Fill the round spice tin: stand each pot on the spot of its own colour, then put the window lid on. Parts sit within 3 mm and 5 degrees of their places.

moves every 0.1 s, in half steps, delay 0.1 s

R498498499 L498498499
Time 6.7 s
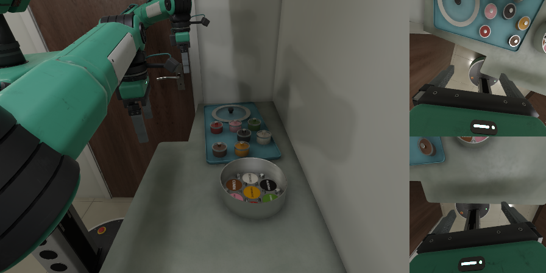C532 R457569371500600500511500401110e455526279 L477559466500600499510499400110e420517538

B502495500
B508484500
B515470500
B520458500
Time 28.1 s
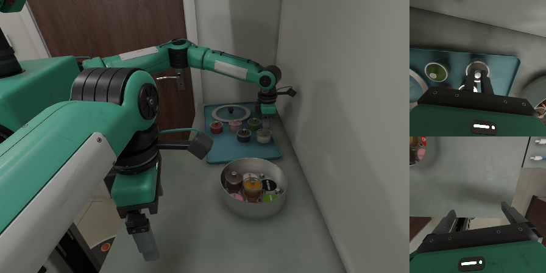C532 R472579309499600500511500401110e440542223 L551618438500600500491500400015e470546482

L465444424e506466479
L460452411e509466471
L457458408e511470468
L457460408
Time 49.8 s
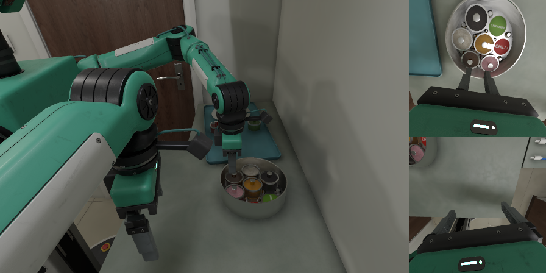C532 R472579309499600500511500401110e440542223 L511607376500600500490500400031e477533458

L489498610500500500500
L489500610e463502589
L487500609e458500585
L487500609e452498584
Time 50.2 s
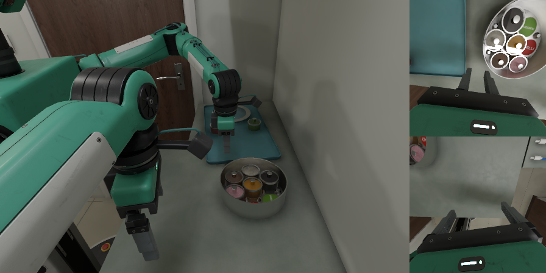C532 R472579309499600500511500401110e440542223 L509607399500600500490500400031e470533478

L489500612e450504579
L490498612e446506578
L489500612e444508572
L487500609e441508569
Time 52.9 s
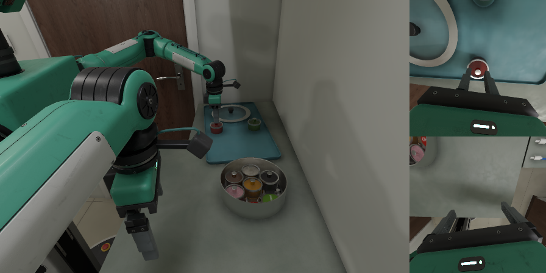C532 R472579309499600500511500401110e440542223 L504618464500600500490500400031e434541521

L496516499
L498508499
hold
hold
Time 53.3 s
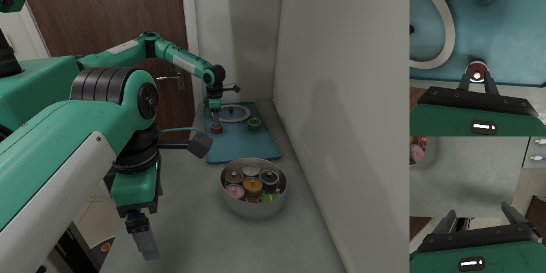C532 R472579309499600500511500401110e440542223 L504621464500600500490500400031e434543521

L498498499500500500469
hold
hold
hold
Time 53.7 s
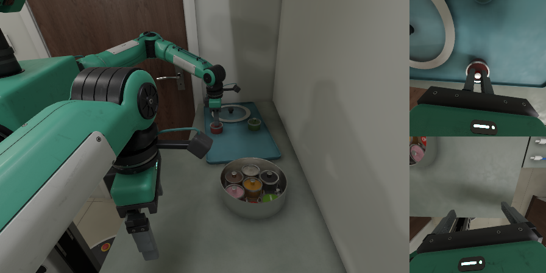C532 R472579309499600500511500401110e440542223 L504621463500600500490500400015e434543521

L497496501
L498482499
L500466494
L506452464e522478483
L510448431e544468466
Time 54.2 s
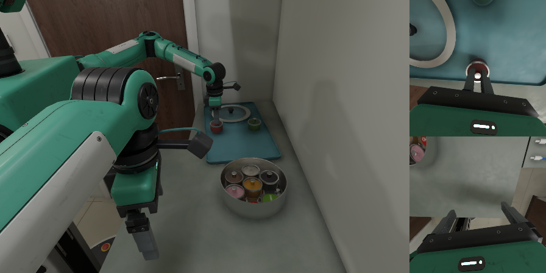C532 R472579309499600500511500401110e440542223 L504618463500600500490500400015e434542521

L516456405
L520466394
L521472392
L519472391e567480432
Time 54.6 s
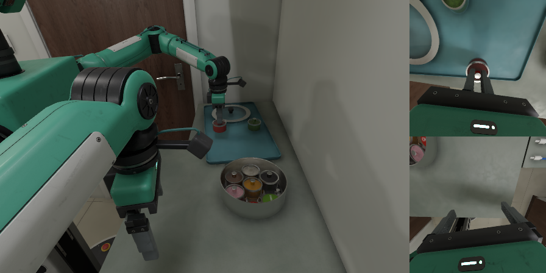C532 R472579309499600500511500401110e440542223 L507609445500600500490500400015e445536512

L519472391e565478427
L517470391e563480422
L519472391e560488418
L519474391e554488416
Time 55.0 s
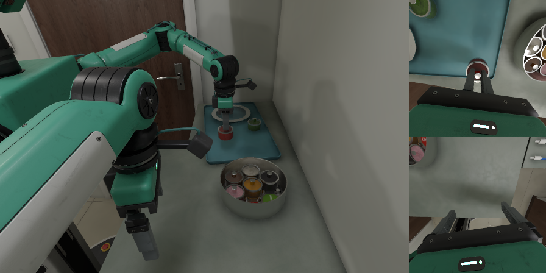C532 R472579309499600500511500401110e440542223 L511604422500600500490500400015e459532496

L518478393e551490413
L518482393e548496409
L519490391e547502402
L520494390e541504400
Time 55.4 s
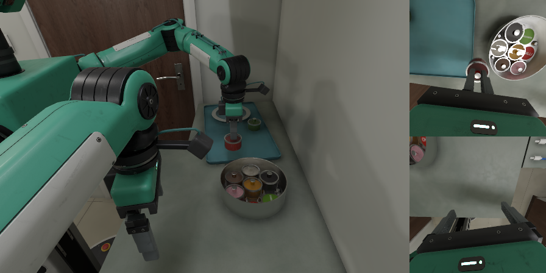C532 R472579309499600500511500401110e440542223 L516599399499600500490500400015e469529478

L520496390e536506398
L517498391e530510396
L517500397e523510397
L516500405
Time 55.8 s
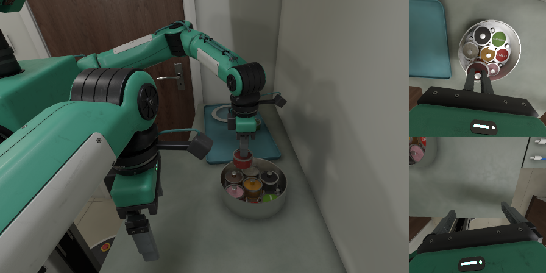C532 R472579309499600500511500401110e440542223 L520599376499600501490501400015e477530456

L513502423
L507506443
L505508465
L502508477
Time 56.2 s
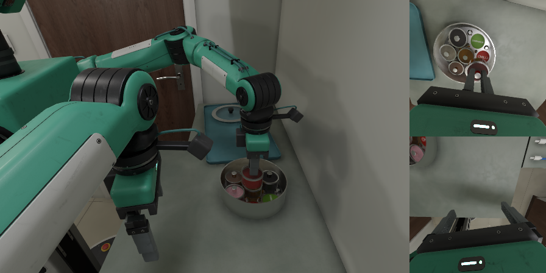C532 R472579309499600500511500401110e440542224 L523600358499600501490501400015e479533439

L501508487
L498508495
L498504499
hold
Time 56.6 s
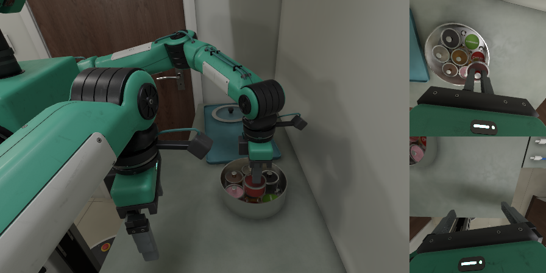C532 R472579309499600500511500401110e441542224 L524602355500600500490500400015e480535435

hold
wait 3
L498498506
hold
hold
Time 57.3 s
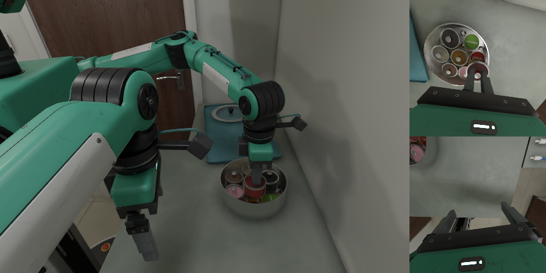C532 R472579309499600500511500401110e440542224 L524603355500600500490500400015e480535435

hold
L497512501
L499530502
L499550502e503522493
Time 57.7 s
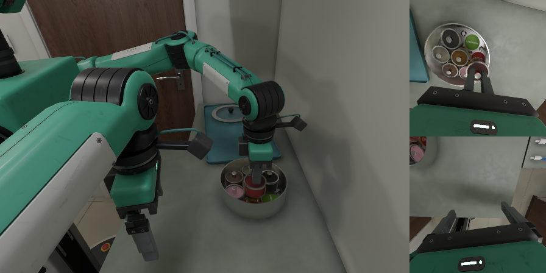C532 R472579309499600500511500401110e440542224 L524604355500600500490500400015e480536435

L499558502
L497554501
L497544503
L499530504
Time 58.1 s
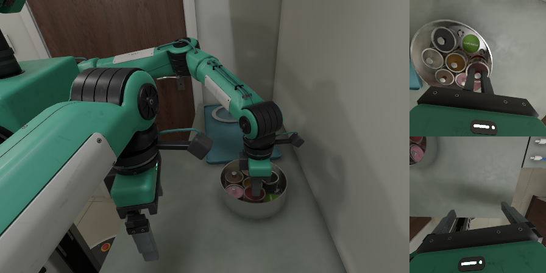C532 R472579309499600500511500401110e440542224 L524615355499600500490500400015e481541434

L497522501
L497512501
L497508501
hold
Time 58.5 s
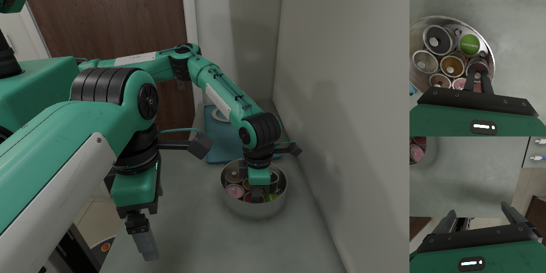C532 R472579309499600500511500401110e440542224 L524621355500600500490500400015e481544434

hold
hold
L497498503500500500516
hold
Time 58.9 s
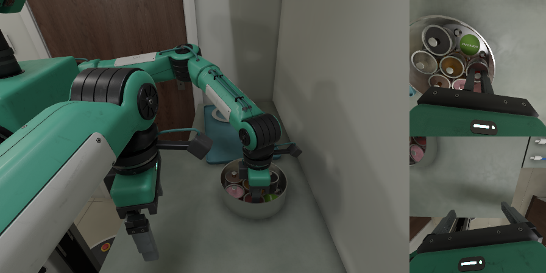C532 R472579309499600500511500401110e440542224 L524621355500600500490500400015e481545434

hold
hold
L499488502
L497468501
L501446513
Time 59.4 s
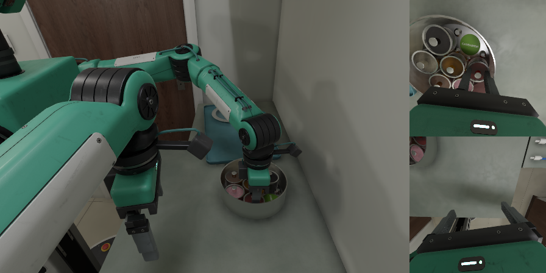C532 R472579309499600500511500401110e440542224 L524621355500600500490500400031e481544434

L505430536e495462530
L509436564e493462551
L514462589e490474569
L517486605
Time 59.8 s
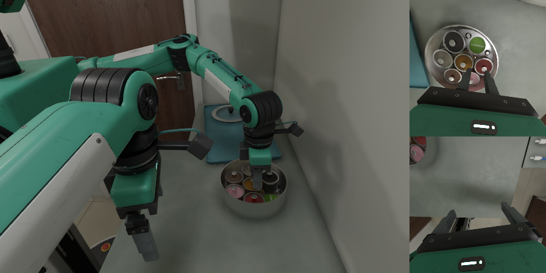C532 R472579309499600500511500401110e441542224 L526609362500600500490500400031e480537441

L520496609
L518498608
L518500608e482502573
L518500608e480498567
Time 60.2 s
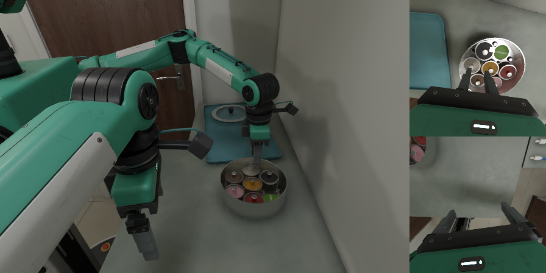C532 R472579309499600500511500401110e440542223 L530607384500600500490500400031e478536459

L518498608e479502565
L517500610e477508564
L517500610e477510560
L518500608e477508553
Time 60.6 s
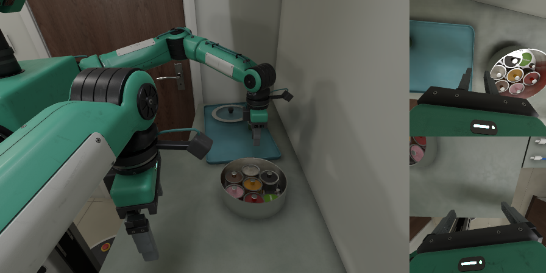C532 R472579309499600500511500401110e440542223 L535607406500600500490500400031e473536474

L518500608e477506549
L518500608e475508546
L518498608e477510543
L518498608e479510537
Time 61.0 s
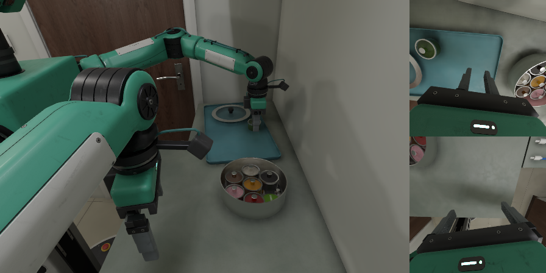C532 R472579309499600500511500401110e440542223 L539608429500600500490500400031e467537486

L516500607e481510533
L515506605e482514529
L516512596e487518523
L512518578e492518514
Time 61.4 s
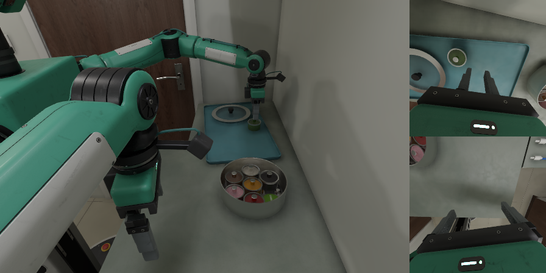C532 R472579309499600500511500401110e440542223 L543608451500600500490500400031e462539494

L509524555
L504526534
L502522518
L499516508
